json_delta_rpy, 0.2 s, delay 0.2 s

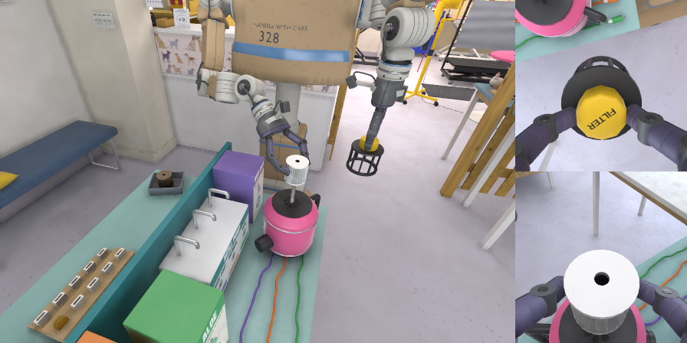R 488 112 283, 50 66 -57, 80 -60 0, 51, tips 0 -34 146, 0 33 146. L 431 275 352, 0 0 -100, -97 24 0, 35, tips 0 27 146, 0 -25 146. Camera 1029 160 657, -77 -21 -60, -27 96 2

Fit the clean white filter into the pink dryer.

{"right": {"position": {"x": 0.2, "y": -0.8, "z": -12.8}, "grip": 0.28}, "left": {"grip": 0.17}}
